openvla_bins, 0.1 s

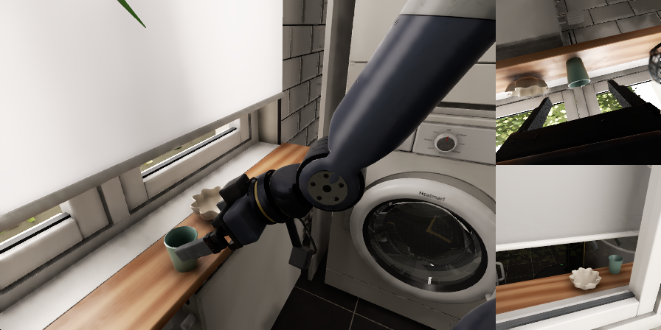R -65 99 427, -72 41 56, -40 42 -81, 110. Camera 372, -5 -90 -44

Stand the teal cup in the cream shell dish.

122 131 132 128 128 128 185
